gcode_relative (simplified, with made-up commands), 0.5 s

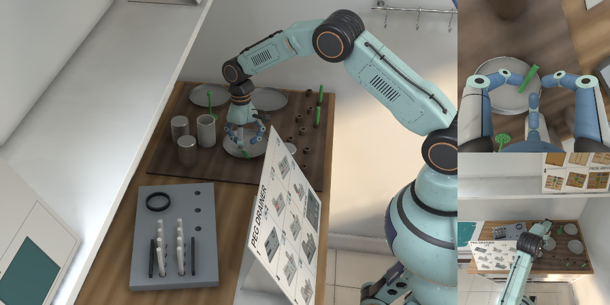R 525 -208 62, -9 15 -98, 86 51 0, 32, tips 0 -27 134, 19 11 133, -19 11 133. Base. Camera 328 1128 1148, 14 -76 -64, -99 -17 -2

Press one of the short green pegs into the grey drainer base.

G91 G1 X-1.4 Y3.3 Z-18.2 A0.0 B0.0 C0.0 S28.2
